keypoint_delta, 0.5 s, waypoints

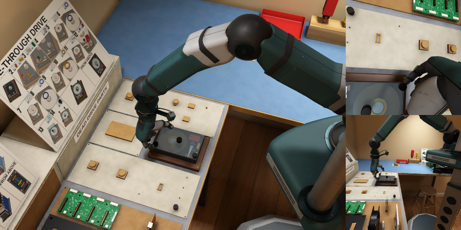R -40 1058 746, 51 80 33, -67 60 -43, 50, tips 15 3 125, 15 92 125, 6 44 74. Base. Camera 1145, 0 79 62, 100 0 0

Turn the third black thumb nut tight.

R501500557495503281503497400t500500500i499492501m500500500 B500500500
